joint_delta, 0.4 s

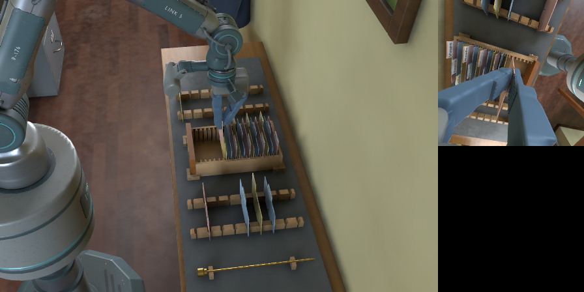R joints 4 24 105 -3 52 -85, 543 -48 192, -2 -4 -100, -99 13 1, 1. Torso joints 221. Base. Camera 305 -898 1041, 18 66 -73, 97 -26 1

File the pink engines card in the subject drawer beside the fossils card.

R492529520498451512499 B500500500
